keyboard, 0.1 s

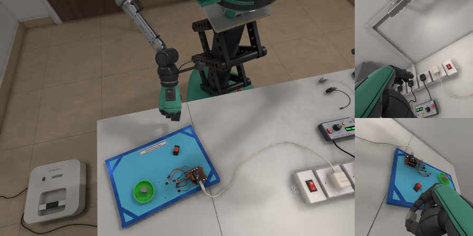R -35 619 315, 1 100 1, 2 1 -100, 4, tips 15 34 124, 16 62 125, 7 44 70, -10 40 62, -21 39 56. L 438 345 284, 0 100 0, -37 0 93, 96, tips 15 12 123, 21 -106 124, 4 -106 125, -13 -107 122, -28 -104 102. Base. Camera 687, -5 90 44, 100 5 0

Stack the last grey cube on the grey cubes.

R> a7 r10 s18 x4 middle 0 0 -2 ring 0 0 -2 little 1 1 -2
